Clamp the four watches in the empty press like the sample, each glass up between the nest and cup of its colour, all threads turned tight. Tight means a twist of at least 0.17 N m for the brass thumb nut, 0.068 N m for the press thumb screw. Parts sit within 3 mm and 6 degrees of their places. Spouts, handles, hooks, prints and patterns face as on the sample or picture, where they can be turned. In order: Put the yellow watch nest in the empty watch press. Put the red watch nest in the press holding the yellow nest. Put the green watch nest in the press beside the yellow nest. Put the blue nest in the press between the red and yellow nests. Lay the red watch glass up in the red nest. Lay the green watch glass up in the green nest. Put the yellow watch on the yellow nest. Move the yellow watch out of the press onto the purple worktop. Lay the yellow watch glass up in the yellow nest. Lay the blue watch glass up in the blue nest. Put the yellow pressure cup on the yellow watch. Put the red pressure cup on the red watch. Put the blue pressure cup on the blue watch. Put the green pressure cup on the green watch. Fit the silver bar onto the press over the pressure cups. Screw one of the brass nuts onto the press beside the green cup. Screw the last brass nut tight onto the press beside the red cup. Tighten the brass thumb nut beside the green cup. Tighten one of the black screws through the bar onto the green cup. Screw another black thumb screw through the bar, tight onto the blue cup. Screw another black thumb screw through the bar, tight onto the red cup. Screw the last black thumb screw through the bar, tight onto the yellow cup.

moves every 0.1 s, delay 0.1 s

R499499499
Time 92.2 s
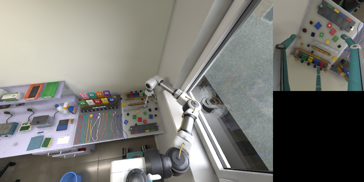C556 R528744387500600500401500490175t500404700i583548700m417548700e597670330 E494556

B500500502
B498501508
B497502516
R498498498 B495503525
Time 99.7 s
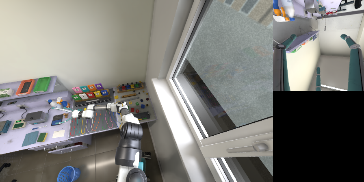C556 R311737353402486511499440420175t500404700i583548700m417548700e469721346 E416556

R541482580491540520500e506549439
R546482576491542518500e497543434
R550482573490543517500e486535435
R554483569488544515500e477527435
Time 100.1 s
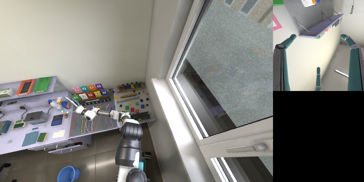C556 R324730380420470551481431430175t500404700i583548700m417548700e470736328 E416556

R557483566487545513500e467518437
R561484562485546511500
R564485559483546509500
R568486554480546507500
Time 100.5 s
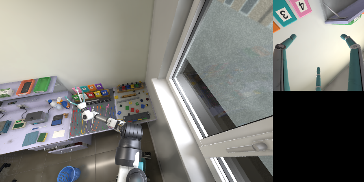C556 R345724403456472585463419454175t500404700i583548700m417548700e460740310 E416556

R571485550478545506500
R574483545476544506500
R577481541473542505500e436467479
R580480534470540506500e435459485
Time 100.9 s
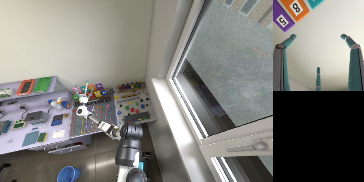C556 R370720421502492600455411494175t500404700i583548700m417548700e444735299 E416556

R584478528467539507500e435452493
R587478517463536509500
R589478507460533511500
R590479497458529514500
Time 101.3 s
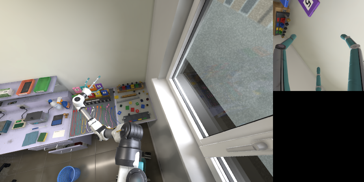C556 R399716428539528588469414541175t500404700i583548700m417548700e426721297 E416556

R592480490457526516500
R593481484458522519500
R594482480459518522500e465424538
R594484476462514525500e473423544
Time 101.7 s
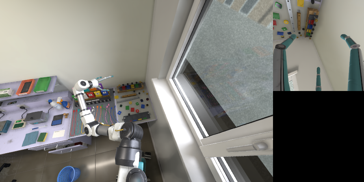C556 R429712422549569554498439579175t500404700i583548700m417548700e412701304 E416556

R594487472465512527500e484424553
R594491468468510529500e497431560
R593494465472508530500e504422563
R585499464477507530500e511414562
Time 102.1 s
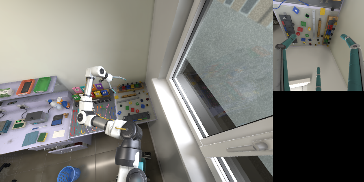C556 R457711412528594519522474594175t500404700i583548700m417548700e408678320 E416556

R574503463481506528500e517415556
R553505468487504521500e520436545
R534505476492502514500e516461532
R517503485496501507500
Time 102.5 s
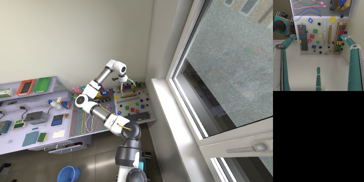C556 R473713400502600502530497595175t500404700i583548700m417548700e411655334 E416556

R507500492
hold
hold
hold
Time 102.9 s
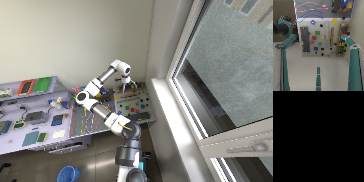C556 R475713399500600500531500595175t500404700i583548700m417548700e413654335 E416556

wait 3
R502498498
R502497498
hold
R502498498
hold
